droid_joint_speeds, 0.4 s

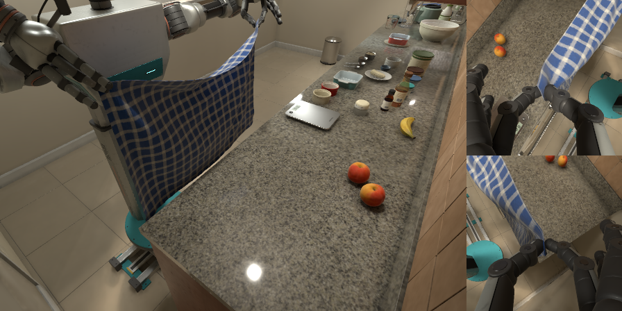R joints 130 80 -94 125 -67 71 -105, 417 -258 1337, 47 49 -73, 85 -47 23, 0, tips 0 -8 146, 23 78 145, 0 8 148, -23 78 145. L joints 117 92 -81 119 -63 80 -120, 408 343 1340, 49 -47 -74, -84 -50 -23, 0, tips 0 8 143, 23 -78 145, 0 -3 148, -23 -78 145. Torso joints 790. Base. Camera 935 -481 1569, -46 60 -65, 79 61 0

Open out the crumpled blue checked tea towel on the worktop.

[-0.03, 0.15, -0.01, -0.03, 0.04, 0.02, -0.17, 1.00, 0.000, 0.000, 0.000, 0.000, 0.000, 0.000, 0.000, 0.000, 0.000, 0.000, 0.000, 0.000, 0.03, -0.13, 0.04, 0.06, -0.05, 0.00, 0.18, 1.00, 0.000, 0.000, 0.000, 0.000, 0.000, 0.000, 0.000, 0.000, 0.000, 0.000, 0.000, 0.000, 0.000, 0.000, 0.084, 0.001]
